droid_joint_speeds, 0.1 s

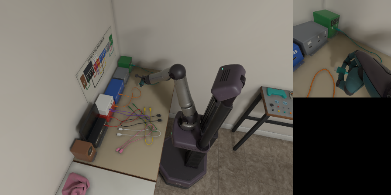R joints 28 26 -7 110 -69 13 122, 498 -317 62, 37 5 -93, 13 -99 0, 5, tips 18 32 106, 18 60 108, 6 45 62, -10 43 56, -22 42 51. Torso joints 587. Base. Camera 196 730 1220, 15 -61 -78, -97 -23 0

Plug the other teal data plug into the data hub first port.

[0.23, 0.47, 0.23, -0.74, 0.48, 0.34, -0.40, 1.00, 0.000, 0.000, 0.000, 0.000, 0.000, 0.000, 0.000, 0.000, 0.000, 0.000, 0.000, 0.000, 0.000, 0.000, 0.000, 0.000, 0.000, 0.000, 0.00]
